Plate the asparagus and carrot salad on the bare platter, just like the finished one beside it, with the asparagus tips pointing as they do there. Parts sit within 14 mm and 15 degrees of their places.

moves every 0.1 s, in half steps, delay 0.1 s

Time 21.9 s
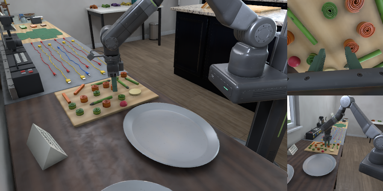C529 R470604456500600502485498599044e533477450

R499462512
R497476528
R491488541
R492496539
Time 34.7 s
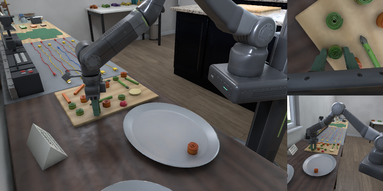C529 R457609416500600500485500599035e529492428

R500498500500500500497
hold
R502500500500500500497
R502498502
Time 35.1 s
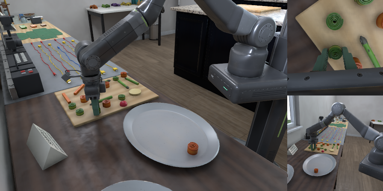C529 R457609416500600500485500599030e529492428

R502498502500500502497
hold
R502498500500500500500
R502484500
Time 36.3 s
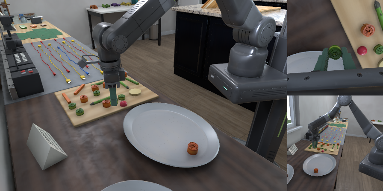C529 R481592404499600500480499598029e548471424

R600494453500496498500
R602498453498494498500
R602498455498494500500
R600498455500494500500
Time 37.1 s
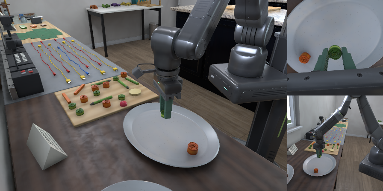C529 R526593383499600500472500596029e573460413

R599518457500494498500
R585530461
R564546471500496500500
R538552484498496500500
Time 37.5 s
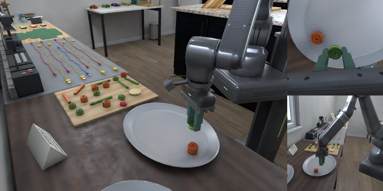C529 R543598374500600501469499595029e580461407

R517548496
R504538500
R500526502
R500514502
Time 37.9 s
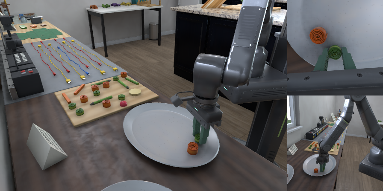C529 R546609373500600500468500595029e579467398

hold
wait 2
R500500500500500500516
hold
hold
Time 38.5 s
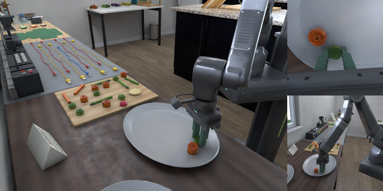C529 R546610373500600500468500595029e579468398

R502498502
hold
hold
R500484502
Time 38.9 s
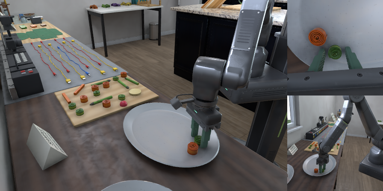C529 R546610373500600500468500595045e579468398

R500460502
R489442511
R465436524
R440446538
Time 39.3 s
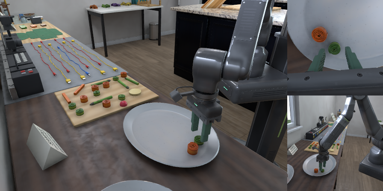C529 R544601374500600500468500595045e580461406

R420462550
R411478557
R409486556
R409492556
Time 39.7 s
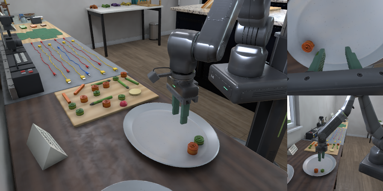C529 R526593385500600500468500595045e571460415

R409494558
R409496558
R409498558
R409500558
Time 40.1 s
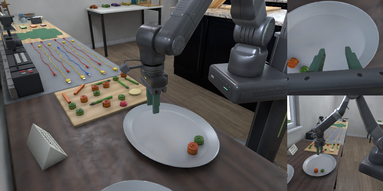C529 R505592398500600500468500595045e559463421

R409500558
R409498558
R409498556
R409498556
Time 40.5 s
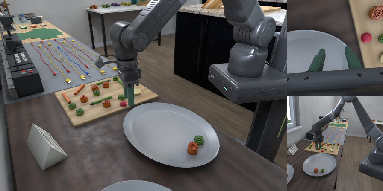C529 R487592409500600500468500595045e550468426

R409498556
R409500558
R409500558
R409502556
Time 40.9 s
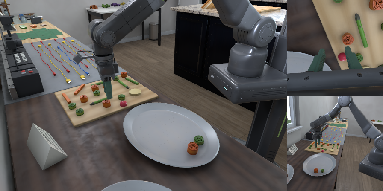C529 R464593423500600500468500595045e535479435

R410506555
R418510551
R429512545
R448516533
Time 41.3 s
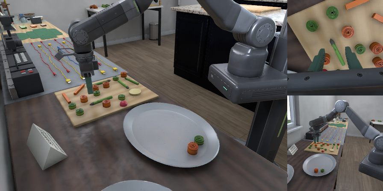C529 R447594434501600500468500595045e527489439

R472520519
R487514509
hold
hold
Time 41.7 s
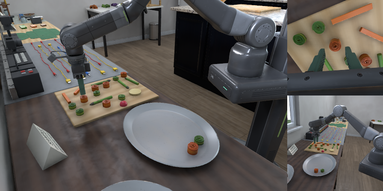C529 R438598439500600500468500595045e521497442

hold
R502500500
hold
R502500500
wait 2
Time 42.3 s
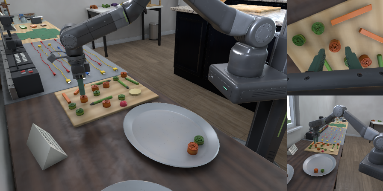C529 R438598439500600500468500595045e521497442

R504510498
R504524498
R504534500
R502536502
R502528500
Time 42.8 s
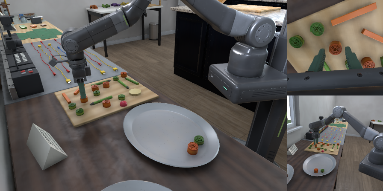C529 R439604438500600500468500595045e520501441

R502520500
R502510500
hold
hold
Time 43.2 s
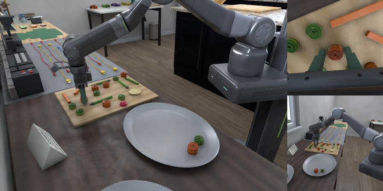C529 R439608438500600500468500595045e519503441

hold
hold
hold
R500496500
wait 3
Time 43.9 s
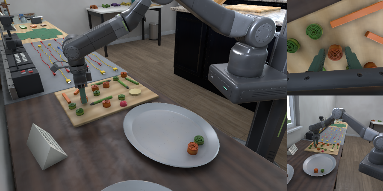C529 R439608438500600500468500595045e519503441

R502498500500500500497
R502498500500500500496
hold
R502498500500500500497
hold
R502498502500500500497
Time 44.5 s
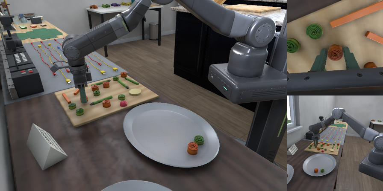C529 R439608438500600500468500595038e519503441

hold
R502498500500500500497
hold
R502498500500500500497
